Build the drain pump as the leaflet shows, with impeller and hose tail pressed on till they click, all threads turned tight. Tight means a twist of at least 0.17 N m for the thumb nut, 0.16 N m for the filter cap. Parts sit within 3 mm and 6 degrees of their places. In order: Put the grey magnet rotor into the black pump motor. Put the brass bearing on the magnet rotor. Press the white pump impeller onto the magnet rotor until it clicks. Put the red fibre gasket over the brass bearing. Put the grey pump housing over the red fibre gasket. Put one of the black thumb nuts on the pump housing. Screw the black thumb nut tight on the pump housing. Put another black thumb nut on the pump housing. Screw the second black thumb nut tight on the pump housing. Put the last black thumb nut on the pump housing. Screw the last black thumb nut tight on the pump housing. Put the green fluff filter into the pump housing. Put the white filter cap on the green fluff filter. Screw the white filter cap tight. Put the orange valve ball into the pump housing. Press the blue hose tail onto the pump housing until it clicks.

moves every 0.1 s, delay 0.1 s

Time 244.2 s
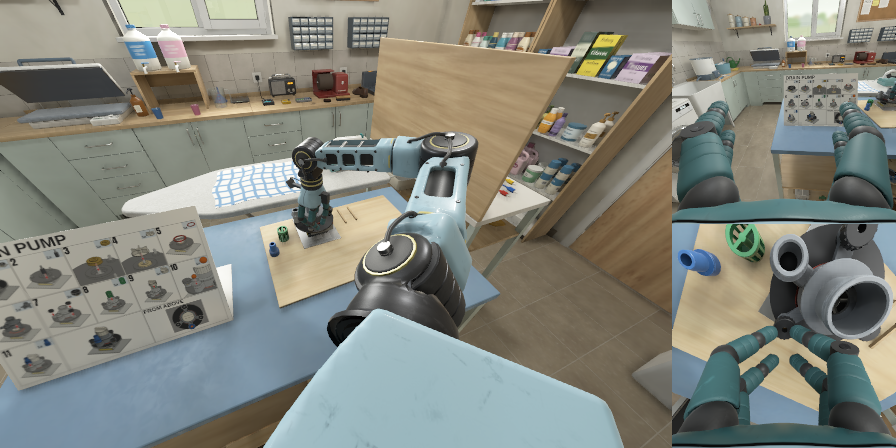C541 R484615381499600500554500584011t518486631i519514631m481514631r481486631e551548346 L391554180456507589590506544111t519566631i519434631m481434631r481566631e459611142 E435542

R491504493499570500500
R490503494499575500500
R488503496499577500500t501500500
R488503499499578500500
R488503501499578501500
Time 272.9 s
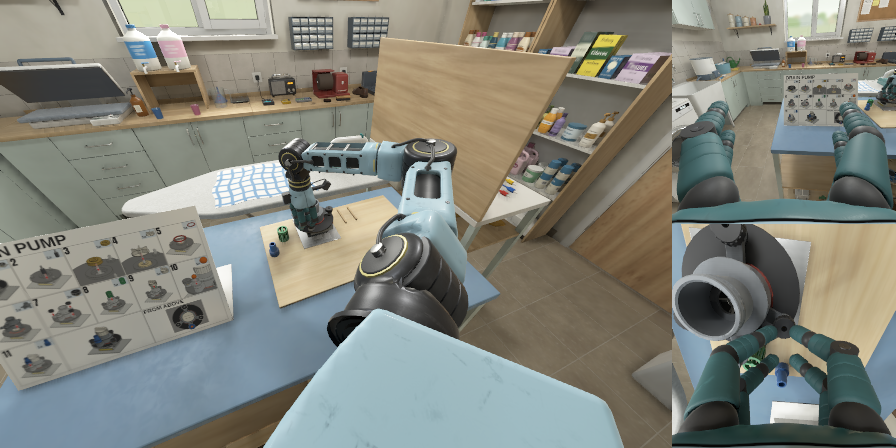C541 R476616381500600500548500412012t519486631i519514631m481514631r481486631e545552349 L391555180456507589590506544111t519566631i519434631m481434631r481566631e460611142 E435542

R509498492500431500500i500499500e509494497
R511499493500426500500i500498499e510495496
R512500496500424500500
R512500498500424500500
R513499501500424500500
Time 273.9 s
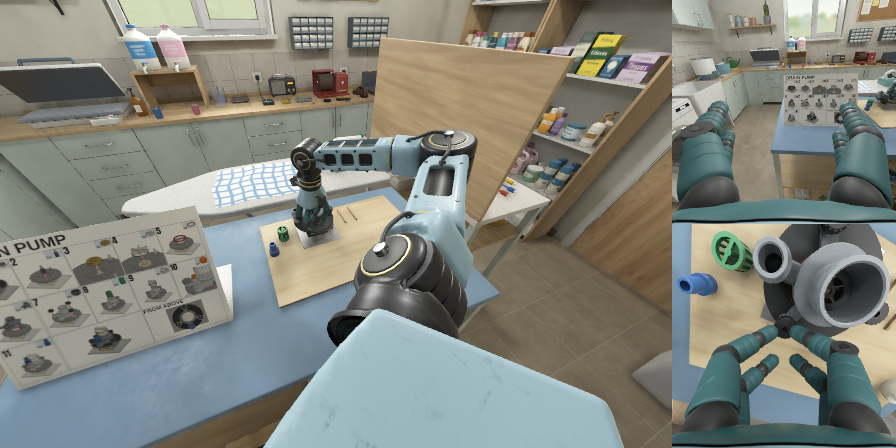C541 R484615381499600500564500577011t519486631i519514631m481514631r481486631e551547346 L391554180456507589590506544111t519566631i519434631m481434631r481566631e459611142 E435542

R498504495500530500500
R494503493500556500500
R491503492499570500500i500501501
R490503494499575500500
R489503496499577500500t500499499
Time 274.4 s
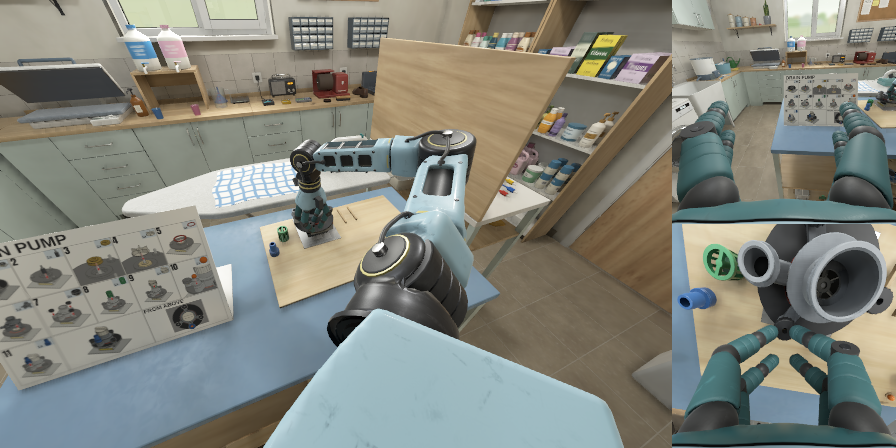C541 R482616380499600501586500551011t519486631i519514631m481514631r481486631e551547347 L391554180456507589590506544111t519566631i519434631m481434631r481566631e459611142 E435542

R488503498499578500500
R488503501499578500500
R489503503499577501500i500502501
R490503506499577501500
R492502506499564501500t500501501i500503502
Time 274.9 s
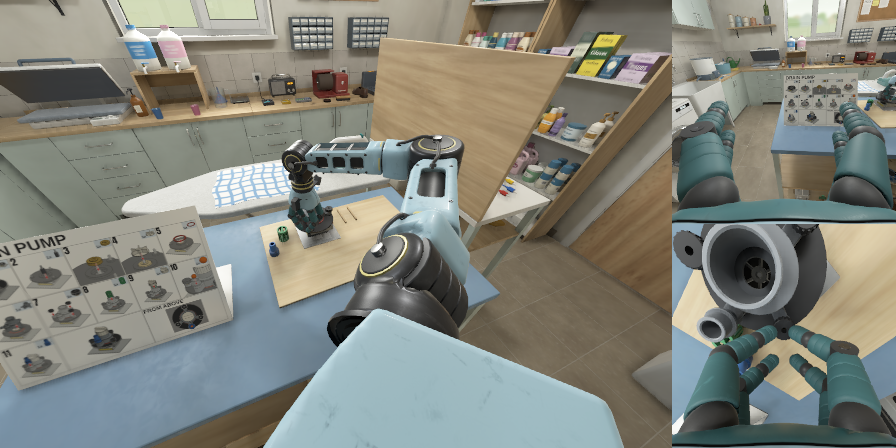C541 R478616380500600501586500448011t519485631i519513630m481514631r481486631e547551349 L391554180456507589590506544111t519566631i519434631m481434631r481566631e459611142 E435542

R495502504500542501500
Ri500504502
hold
hold
Rt500500499i500505502
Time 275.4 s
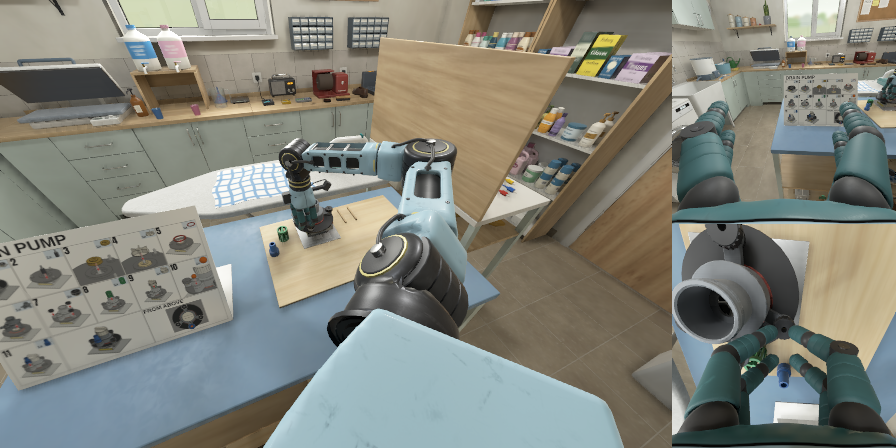C541 R476616382500600501544501410010t519486632i519513631m481514631r481486631e545552349 L390554180456507589590506544111t519566631i519434631m481434631r481566631e459611142 E435542

hold
R499499498
R500497498499497500500
R502496496499477500500i500506502
R505497493500453500500i500503501
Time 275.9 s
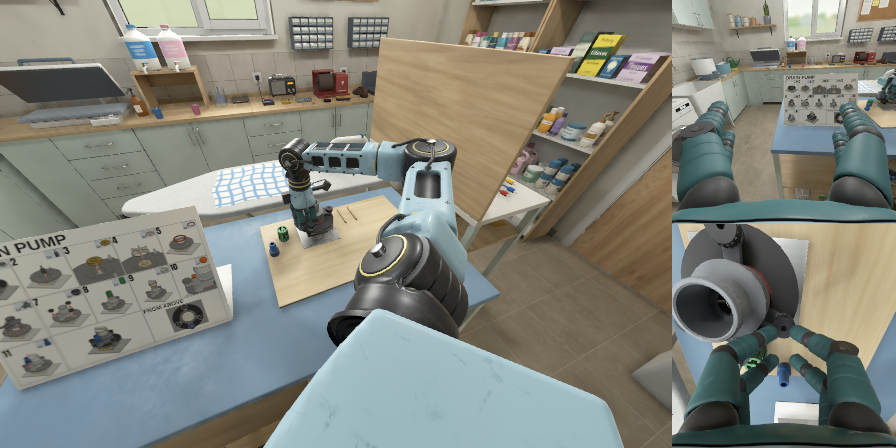C541 R476616381500600501544501410012t519486631i519515632m481514631r481486631e545552349 L391554180456507589590506544111t519566631i519434631m481434631r481566631e459611142 E435542

R509498492500435500500i500499499
R511499492500427500500i500497499
R512499494500425500500e510493496
R512499497500424500500e511495495
R512499500500424500500
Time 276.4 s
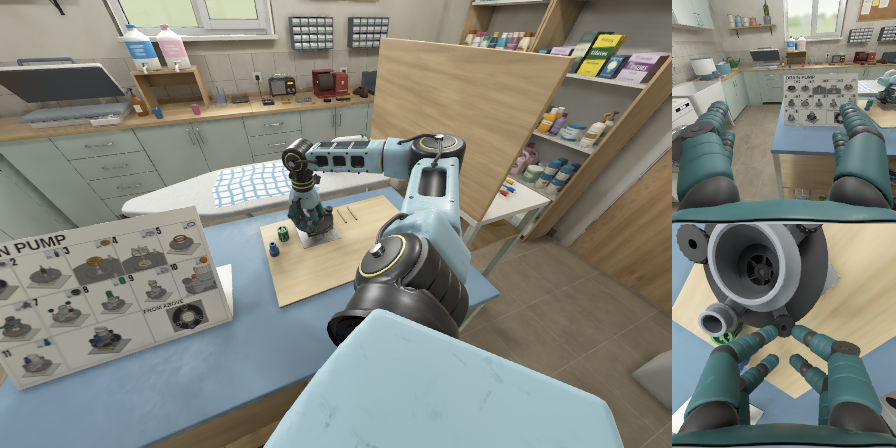C541 R479615379500600500596500472013t519486631i519515632m481514631r481486631e548549348 L391554180456507589590506544111t519566631i519434631m481434631r481566631e459611142 E435542

R512500502500424500500
R512500505500424500500
R510500506500427500500
R507502505500447500500
R503505502500475500500
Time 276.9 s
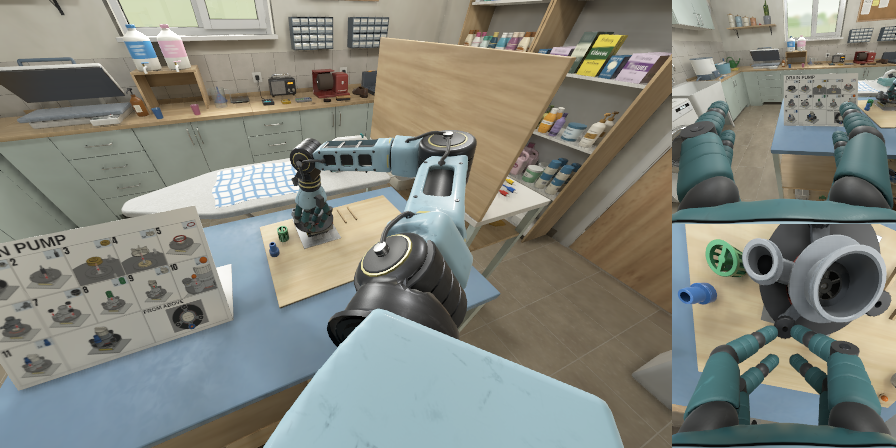C541 R483615380500600500571500571012t519486631i519515632m481514631r481486631e551547346 L391554180456507589590506544111t519566631i519434631m481434631r481566631e459611142 E435542

R499505498500513500500
R496503494500544500500
R493503492500565500500
R491503493500574500500
R489503495499577500500
